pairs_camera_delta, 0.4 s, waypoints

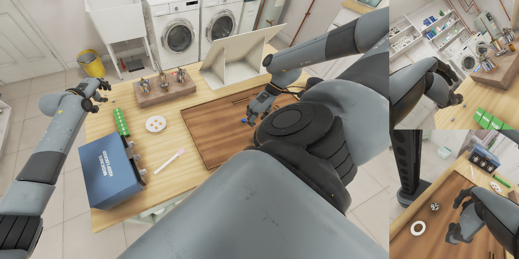R 273 -35 686, 15 62 77, -90 41 -15, 21, tips 17 21 108, 26 72 109, 6 44 75, -13 40 66. L -389 -157 688, 4 10 99, -8 99 -10, 32, tips 17 -23 124, 26 -71 125, 6 -71 124, -15 -71 121. Base. Head -40 57. Camera 635, 0 -55 -83

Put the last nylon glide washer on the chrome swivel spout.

R: position x=+56 y=+43 z=+1 rotation rx=-4.5 ry=-8.6 rz=-13.4 grip=+1 thumb thumb_x=+0 thumb_y=+0 thumb_z=+0 index index_x=+0 index_y=+0 index_z=+0 middle middle_x=+0 middle_y=+0 middle_z=+0 ring ring_x=+0 ring_y=+0 ring_z=+0 | L: position x=+0 y=+0 z=+0 grip=+1 thumb thumb_x=+0 thumb_y=+0 thumb_z=+0 index index_x=+0 index_y=+0 index_z=+0 middle middle_x=+0 middle_y=+1 middle_z=+0 ring ring_x=+0 ring_y=+0 ring_z=+0 | base forward=+0 left=+0 turn_left=+0.0
